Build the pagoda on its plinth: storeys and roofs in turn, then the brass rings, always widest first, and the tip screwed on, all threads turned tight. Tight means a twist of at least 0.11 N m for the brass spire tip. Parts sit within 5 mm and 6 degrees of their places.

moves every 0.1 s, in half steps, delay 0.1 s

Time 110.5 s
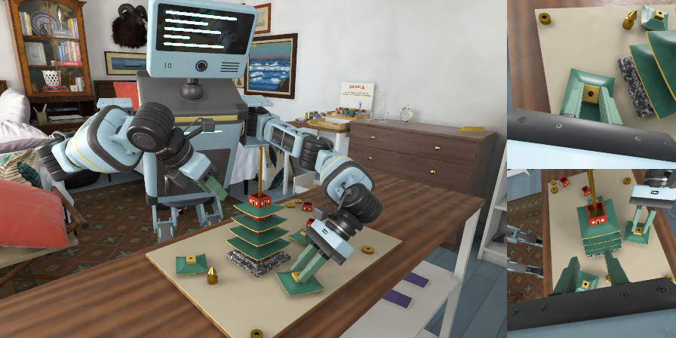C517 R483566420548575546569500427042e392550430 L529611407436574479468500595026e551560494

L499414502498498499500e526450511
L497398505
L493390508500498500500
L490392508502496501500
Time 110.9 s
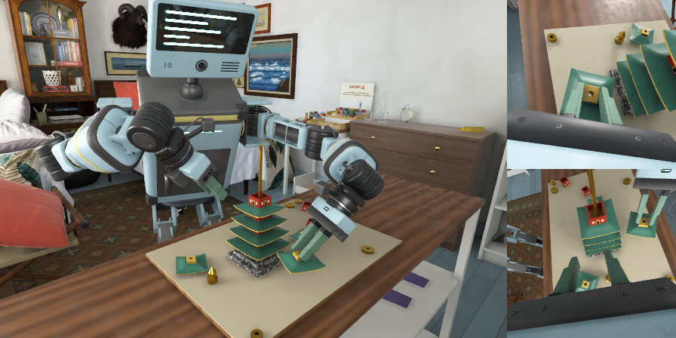C517 R483566420548575546569500427042e392550430 L528592408437574478467501594026e556549497

L490390508502496501500
L491392511500496500500
L491392511500496500500
L491392511500494500500
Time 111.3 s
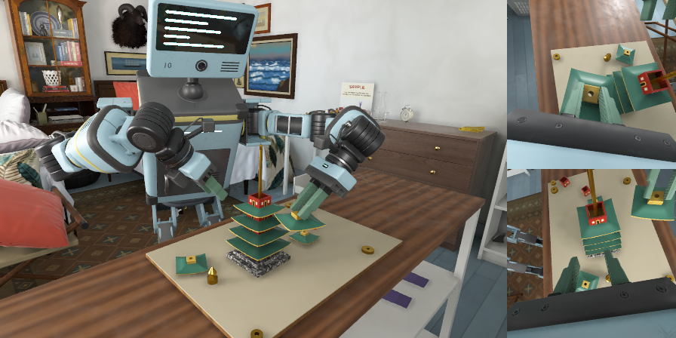C517 R483566420548575546569500427042e392550430 L526569410438575476464500593026e558537500

L486392512500494500500
L484394516500492500500e498444515
L476400525500486500500e509440528
L467408536500482500500
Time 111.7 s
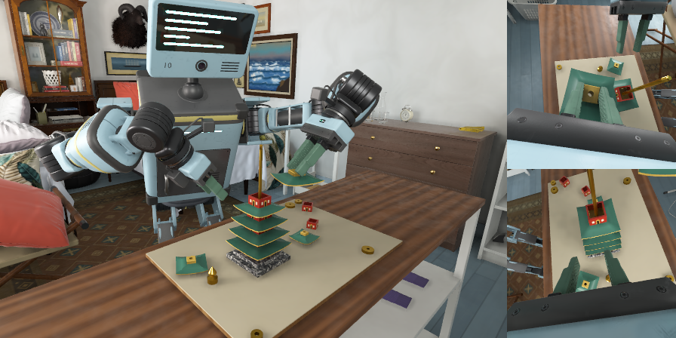C517 R483566420548575546569500427042e392550430 L523545413439575472458500591026e558525503

L453424549500476500500
L444442560500470500500
L441470565499468502500
L443494562501470503500
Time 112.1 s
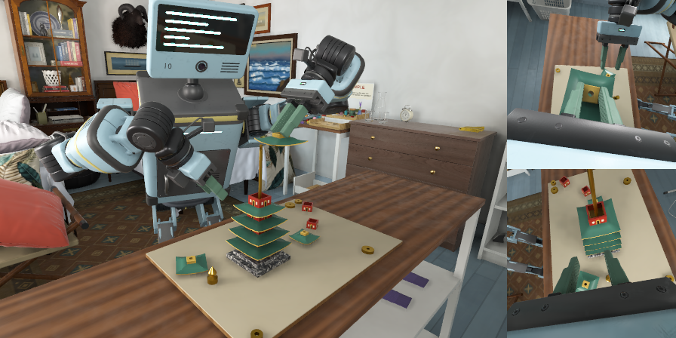C517 R483566420548575546569500427042e392550430 L513530424446575460441501581026e565516516

L460520541502480501500
L479532520502492501500
L494526506502498501500
hold
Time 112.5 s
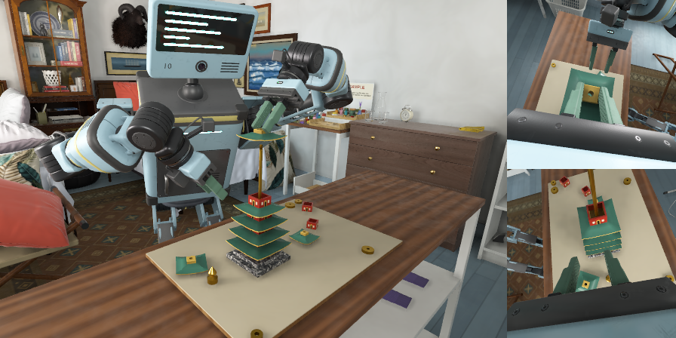C517 R483566420549575546569500427042e392550430 L505534432451574454432500573026e568516521

hold
hold
hold
hold
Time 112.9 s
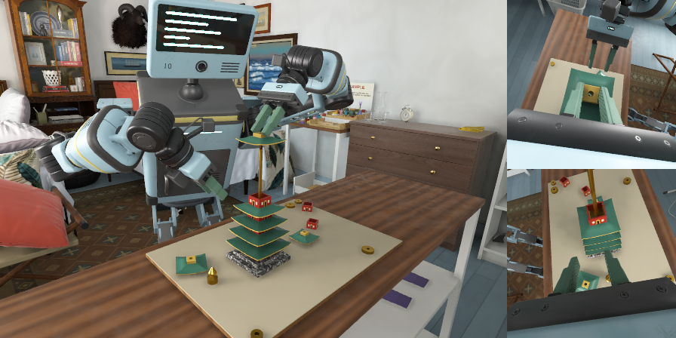C517 R483566420548575546569500427042e392550430 L505535432451574454432500573026e568516521

L500506500
L500514500
L500518500500498500500
L500516500
L500516500
